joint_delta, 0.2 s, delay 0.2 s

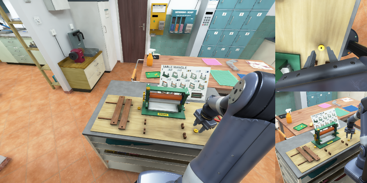R joints 25 29 100 0 52 -139, 418 -164 59, 0 1 -100, -91 -41 0, 39. Torso joints 488. Base. Camera 24 164 662, 75 10 -66, 14 -99 0

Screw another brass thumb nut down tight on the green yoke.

R500541514500445499500 B500500500
